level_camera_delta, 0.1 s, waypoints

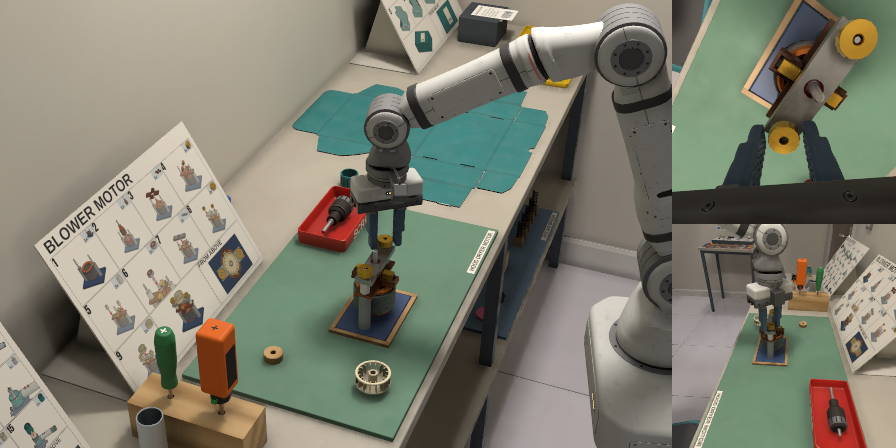R 81 928 1352, 0 100 0, -96 0 -26, 32. Camera 1067, 0 55 83, 100 0 0

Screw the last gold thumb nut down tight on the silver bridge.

R500501500500467500500
